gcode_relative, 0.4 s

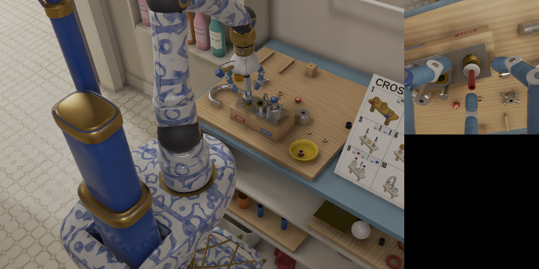R 390 41 873, 1 0 -100, 73 69 1, 58, tips 0 -37 146, 32 18 147, -33 19 146. Base. Camera -485 -652 1799, 49 52 -70, 65 -76 -10

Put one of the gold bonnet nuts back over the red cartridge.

G91 G1 X3.4 Y4.1 Z45.1 A0.0 B-0.1 C3.5 S58.2
